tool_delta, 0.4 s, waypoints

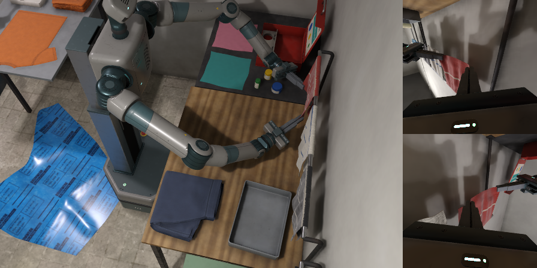R 424 1412 992, 83 -14 55, -56 -17 81, 2. L 469 1418 1191, 52 -14 -85, 85 18 49, 2. Base. Camera 2436, -2 84 54, 100 2 0

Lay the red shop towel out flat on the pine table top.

R432614414538528533503 L424383421462529467498 B500500500
